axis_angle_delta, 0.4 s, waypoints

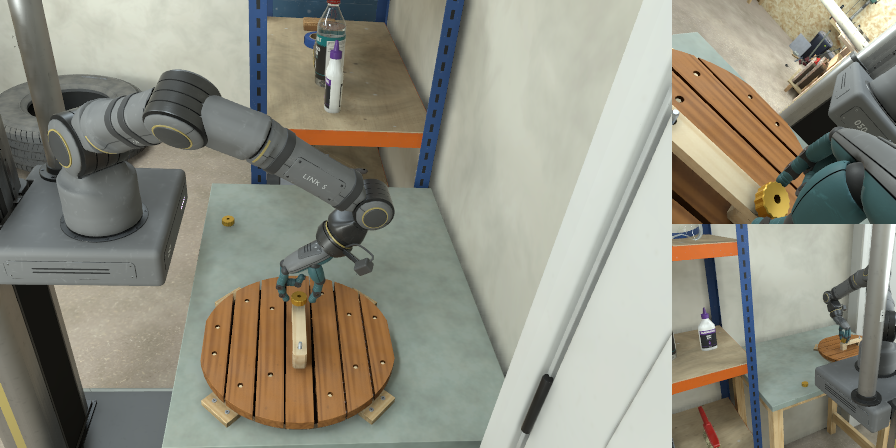R 410 -143 80, 0 0 -100, -100 4 0, 20, tips 13 17 104, 12 61 105, 6 37 62. Base. Camera 379 -878 759, 9 81 -58, 100 -6 7

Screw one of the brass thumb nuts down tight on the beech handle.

position: 0.1 0.1 0.1; rotation: -0.01 -0.01 -1.00 7.2; gripper: 1.0; thumb: 0.0 0.5 0.0; index: 0.1 -0.6 0.0; middle: 0.0 0.0 0.0
base: 0.0 0.0 0.0
